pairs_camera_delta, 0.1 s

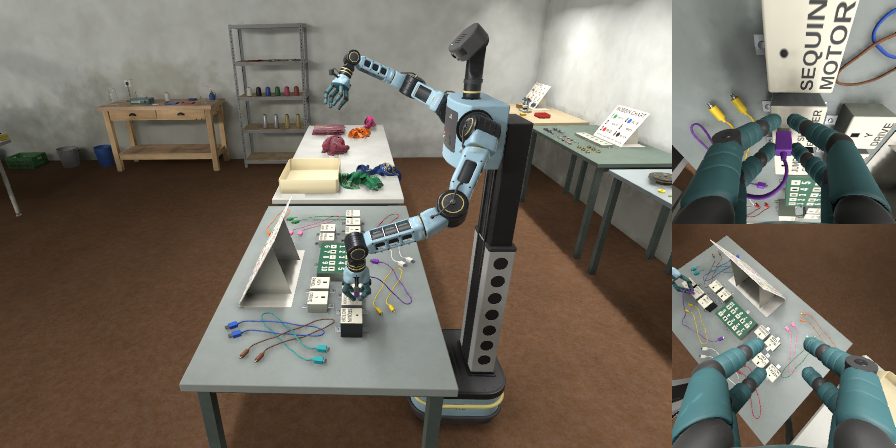R -15 -542 1843, -39 92 1, -68 -30 67, 40, tips 19 -28 131, 19 28 131, -19 28 131, -19 -28 131. L 70 233 1370, 4 75 66, -100 1 5, 5, tips 19 11 131, 19 -10 131, -19 -15 132, -19 14 132. Base. Camera 888, -2 -90 -43

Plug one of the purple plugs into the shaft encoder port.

R: position x=+0 y=+0 z=+0 grip=+1 thumb thumb_x=+0 thumb_y=-1 thumb_z=+0 index index_x=+0 index_y=+0 index_z=+1 middle middle_x=+0 middle_y=+0 middle_z=+1 ring ring_x=+0 ring_y=+0 ring_z=+1 | L: position x=+0 y=-1 z=+1 rotation rx=-9.2 ry=-0.1 rz=+0.7 grip=-1 index index_x=+0 index_y=+0 index_z=+0 middle middle_x=+0 middle_y=+39 middle_z=-25 ring ring_x=+0 ring_y=-39 ring_z=-25 | base forward=+0 left=+0 turn_left=+0.0
